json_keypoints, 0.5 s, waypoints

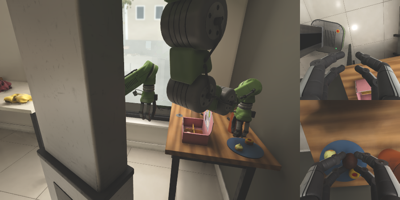R 553 -345 865, 0 0 -100, 95 32 0, 17, tips 19 -16 146, 18 17 146, -18 16 146, -18 -16 147. L 323 81 929, 0 0 -100, 99 16 0, 23, tips 18 20 146, 18 -20 146, -18 -20 147, -18 20 147. Base. Camera -296 -334 1308, 78 51 -35, 56 -83 3
{"right": {"points": [552.7, -344.7, 985.5, 535.3, -350.7, 865.5, 570.3, -338.7, 865.5], "thumb": [18.8, -16.2, 146.0], "index": [18.4, 16.8, 146.3], "middle": [-18.4, 15.7, 146.3], "ring": [-18.4, -15.5, 146.5]}, "left": {"points": [323.2, 81.9, 1049.1, 344.2, 84.8, 929.0, 301.4, 78.1, 929.2], "thumb": [18.5, 19.6, 146.5], "index": [18.4, -19.7, 146.4], "middle": [-18.4, -19.8, 147.1], "ring": [-18.4, 19.9, 146.8]}, "base": [0.0, 0.0, 0.000]}

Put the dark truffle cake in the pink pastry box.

{"right": {"points": [557.8, -284.0, 1164.9, 547.0, -288.3, 1045.0, 567.8, -280.8, 1044.9], "thumb": [18.7, -13.6, 145.1], "index": [18.4, 13.6, 145.4], "middle": [-18.4, 10.4, 144.4], "ring": [-18.4, -11.0, 145.3]}, "left": {"points": [323.3, 81.7, 1049.1, 344.3, 84.6, 929.0, 301.6, 77.8, 929.2], "thumb": [18.5, 19.7, 146.4], "index": [18.4, -19.8, 146.4], "middle": [-18.4, -19.9, 147.0], "ring": [-18.4, 20.0, 146.8]}, "base": [0.0, 0.1, 0.000]}
